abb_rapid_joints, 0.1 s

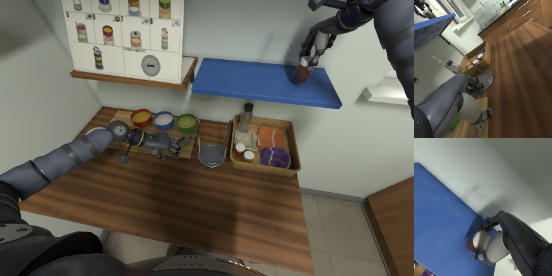R joints 82 36 -50 83 56 -91 30, 663 -229 449, 3 0 -100, 100 7 3, 38, tips 15 14 124, 24 67 125, 6 68 125, -10 43 56, -22 42 51. L joints 25 59 -44 101 98 -50 -58, 458 218 113, 6 -17 -98, -29 94 -18, 40, tips 15 -20 125, 21 -75 125, 4 -75 125, -13 -75 122, -28 -77 109. Torso joints 795. Base. Head 8 52. Camera 125 10 699, 61 9 -79, 14 -99 0
T_ROB_R: MoveAbsJ [82.5,36.0,-50.2,82.9,55.7,-91.3,29.7], vmax, fine, tool0;
T_ROB_R: g_MoveTo 38.1;
T_ROB_R: Set_thumb [14.5,14.4,124.3];
T_ROB_R: Set_index [23.6,66.7,125.5];
T_ROB_R: Set_middle [5.5,68.3,124.8];
T_ROB_R: Set_ring [-10.0,42.7,56.0];
T_ROB_R: Set_little [-21.7,41.6,50.6];
T_ROB_L: MoveAbsJ [25.3,58.8,-43.7,101.5,98.1,-50.5,-57.8], vmax, fine, tool0;
T_ROB_L: g_MoveTo 40.0;
T_ROB_L: Set_thumb [14.6,-19.6,124.6];
T_ROB_L: Set_index [21.4,-74.6,125.2];
T_ROB_L: Set_middle [4.2,-74.8,124.9];
T_ROB_L: Set_ring [-12.8,-75.0,121.8];
T_ROB_L: Set_little [-28.0,-77.0,108.9];
Set_torso [794.6];
Set_base [0.0,0.0,0.0];
Set_head [8.0,52.0];

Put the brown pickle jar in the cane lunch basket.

T_ROB_R: MoveAbsJ [81.2,38.0,-49.3,89.7,56.1,-93.6,33.3], vmax, fine, tool0;
T_ROB_R: g_MoveTo 23.5;
T_ROB_R: Set_thumb [16.3,42.6,118.3];
T_ROB_R: Set_index [21.8,52.8,121.5];
T_ROB_R: Set_middle [5.3,55.2,120.0];
T_ROB_R: Set_ring [-10.1,43.0,55.8];
T_ROB_R: Set_little [-21.0,40.9,51.1];
T_ROB_L: MoveAbsJ [25.3,58.8,-43.7,101.5,98.1,-50.4,-57.7], vmax, fine, tool0;
T_ROB_L: g_MoveTo 40.3;
T_ROB_L: Set_thumb [14.7,-19.9,124.6];
T_ROB_L: Set_index [21.3,-74.6,125.2];
T_ROB_L: Set_middle [4.3,-74.9,124.9];
T_ROB_L: Set_ring [-12.7,-75.1,121.8];
T_ROB_L: Set_little [-27.9,-77.2,108.9];
Set_head [8.2,52.0];
